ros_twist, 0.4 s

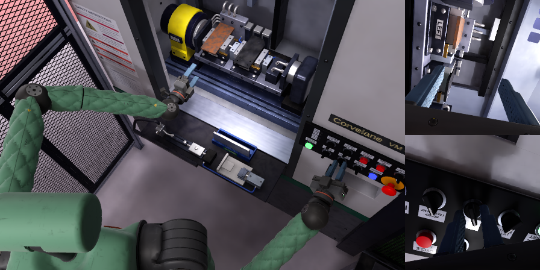R 383 -765 277, 83 -55 0, 48 72 -50, 22. L 864 -260 235, 85 -53 0, 0 0 100, 77. Base. Camera -94 -385 1468, 47 7 -88, -3 -100 -9

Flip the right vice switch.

right_twist: {linear: {x: -0.001, y: 0.000, z: 0.000}, angular: {x: 0.00, y: 0.00, z: 0.00}}
right_gripper: {position: 0.000}
left_twist: {linear: {x: -0.001, y: 0.001, z: 0.001}, angular: {x: 0.00, y: 0.00, z: 0.00}}
left_gripper: {position: 0.077}
cmd_vel: {linear: {x: 0.000, y: 0.000}, angular: {z: 0.000}}
